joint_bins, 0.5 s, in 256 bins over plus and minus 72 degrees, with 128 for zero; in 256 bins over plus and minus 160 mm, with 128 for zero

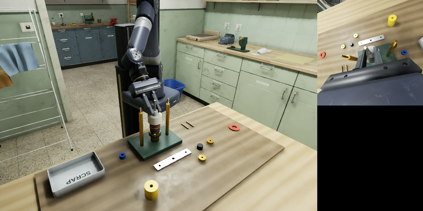R joints 58 20 100 54 39 98, 413 -348 991, 69 -15 -71, -21 -98 -1, 23. Torso joints 436. Base. Camera 849 -804 1360, -59 65 -48, 73 68 1

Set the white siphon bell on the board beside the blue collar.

128 117 113 108 146 156 39 128 128 128 128
